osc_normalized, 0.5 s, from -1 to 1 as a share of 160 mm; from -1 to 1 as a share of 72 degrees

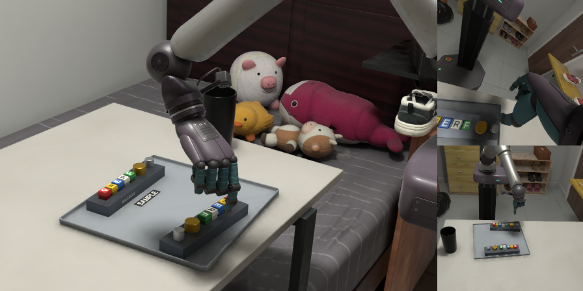R 437 218 131, 0 0 -100, -97 26 0, 40, tips 15 9 124, 15 84 125, 6 44 74, -10 40 66, -21 39 59. Base. Camera -109 1058 675, 49 -77 -41, -83 -56 5

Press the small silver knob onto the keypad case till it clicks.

[-0.036, -0.017, 0.025, 0.000, 0.000, 0.000, 0.17, 0.000, 0.000, 0.000, 0.000, 0.000, 0.000, 0.000, 0.000, 0.000, 0.000, 0.000, 0.000, 0.000, 0.000, 0.000, 0.000, 0.000, 0.000]
